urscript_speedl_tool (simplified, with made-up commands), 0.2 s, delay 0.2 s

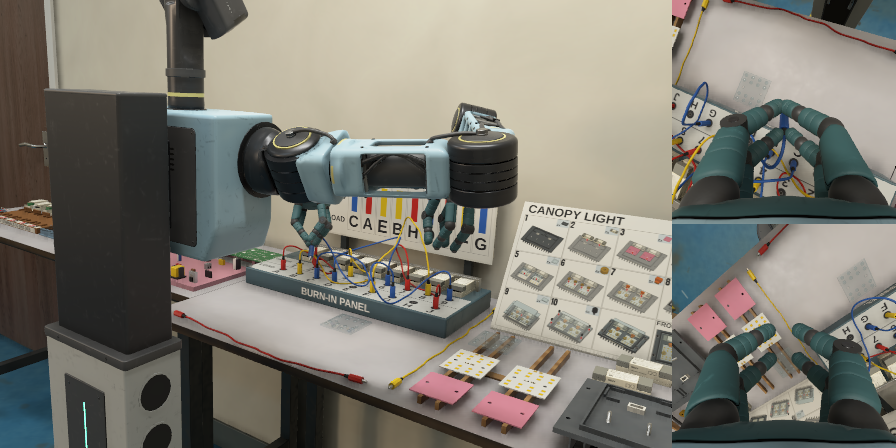R 206 271 1103, -20 98 -7, -33 0 94, 16, tips 19 -16 131, 19 16 131, -19 17 131, -19 -16 131. L -47 338 1361, -1 86 -52, -96 13 23, 0, tips 19 3 130, 19 -6 132, -19 -7 131, -19 8 132. Base. Camera 504, 1 22 98, 100 -3 0

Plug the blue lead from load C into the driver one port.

right: speedl(in_tool([0.000, 0.000, 0.000, 0.00, 0.00, 0.00]), a=5)
right: rq_move(218)
right: set_thumb([0.000, 0.000, 0.000])
right: set_index([0.000, 0.000, 0.000])
right: set_middle([0.000, 0.000, 0.000])
right: set_ring([0.000, 0.000, 0.000])
left: speedl(in_tool([-0.159, 0.154, -0.077, -0.25, -0.82, 0.66]), a=5)
left: rq_move(255)
left: set_thumb([0.000, 0.000, 0.000])
left: set_index([0.000, 0.000, 0.000])
left: set_middle([0.000, 0.000, 0.000])
left: set_ring([0.000, 0.000, 0.000])
set_base([0.000, 0.000, 0.00])
